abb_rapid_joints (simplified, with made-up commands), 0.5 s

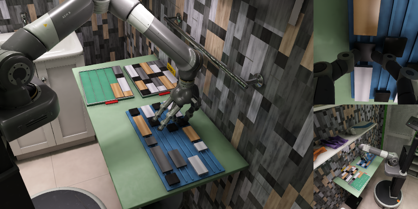R joints -7 65 -56 92 43 68 114, 578 -296 43, 0 0 -100, -92 38 0, 17, tips 0 -21 176, 30 117 163, 0 20 178, -30 116 164. Torso joints 825. Base. Camera -162 -827 818, 58 53 -62, 70 -72 3
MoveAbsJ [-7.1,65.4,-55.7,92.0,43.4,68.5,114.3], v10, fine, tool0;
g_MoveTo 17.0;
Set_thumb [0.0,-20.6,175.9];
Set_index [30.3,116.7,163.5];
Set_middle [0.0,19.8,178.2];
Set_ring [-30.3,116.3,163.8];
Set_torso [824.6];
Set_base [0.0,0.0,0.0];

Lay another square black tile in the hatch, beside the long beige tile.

MoveAbsJ [-9.2,63.6,-56.7,93.7,42.4,69.0,115.0], v40, fine, tool0;
g_MoveTo 2.0;
Set_thumb [0.0,-8.6,171.3];
Set_index [30.3,101.4,173.5];
Set_middle [0.0,1.8,170.5];
Set_ring [-30.3,101.5,173.5];
